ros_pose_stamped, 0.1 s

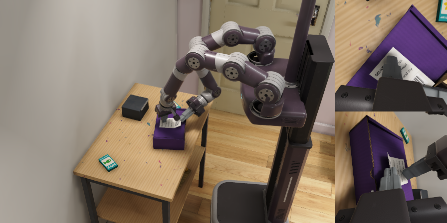R 427 -21 97, 69 60 -41, 51 1 86, 0. L 520 -16 91, 15 -27 -95, -85 -53 2, 0. Base. Camera 318 1453 1403, 9 -76 -65, -99 -11 -1
right_pose: {position: {x: 0.4270, y: -0.0211, z: 0.0967}, orientation: {x: 0.468, y: 0.697, z: 0.524, w: 0.139}}
right_gripper: {position: 0.0002}
left_pose: {position: {x: 0.5200, y: -0.0162, z: 0.0910}, orientation: {x: 0.866, y: -0.476, z: 0.132, w: 0.081}}
left_gripper: {position: 0.0000}
base: {forward: 0.0000, left: 0.0000, turn_left: 0.000}

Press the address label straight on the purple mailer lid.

right_pose: {position: {x: 0.4289, y: -0.0213, z: 0.1006}, orientation: {x: 0.468, y: 0.697, z: 0.525, w: 0.140}}
right_gripper: {position: 0.0000}
left_pose: {position: {x: 0.5199, y: -0.0157, z: 0.0872}, orientation: {x: 0.866, y: -0.476, z: 0.132, w: 0.081}}
base: {forward: -0.0001, left: 0.0000, turn_left: 0.000}
